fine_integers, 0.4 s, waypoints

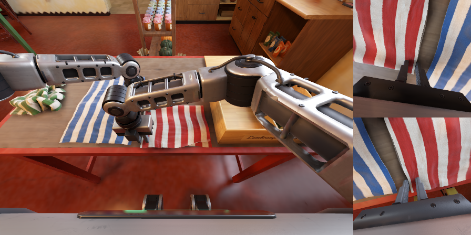R 329 125 814, 0 -7 -100, 0 -100 7, 19. L 474 135 813, 0 -7 -100, 0 100 -7, 20. Base. Head 0 54. Camera 112 0 1255, 58 0 -81, 0 -100 0
32907,12528,81368,30672,76,39,1897,47388,13532,81349,-36,31390,-1173,1975,0,0,0,3,9482

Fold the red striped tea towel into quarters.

32894,11689,81189,30651,83,28,961,47341,12660,81165,-114,31425,-1280,957,-30,-2,-1,7,9464
